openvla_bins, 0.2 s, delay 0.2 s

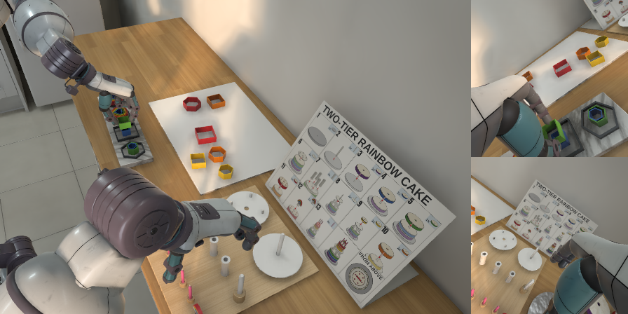R -47 167 659, -6 71 70, 84 -35 42, 119, tips 21 -14 152, 30 130 154, 6 130 155. L -350 -121 1195, -3 71 71, -92 26 -30, 17, tips 22 -33 152, 23 -84 154, 9 -56 79. Base. Camera 1711, 6 -71 -70

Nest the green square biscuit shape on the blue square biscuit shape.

128 128 128 128 128 128 255 128 128 128 128 128 128 128 128 128 126 132 130 128 124 124 4 128 128 128 128 128 128 128 128 128 128 128 128
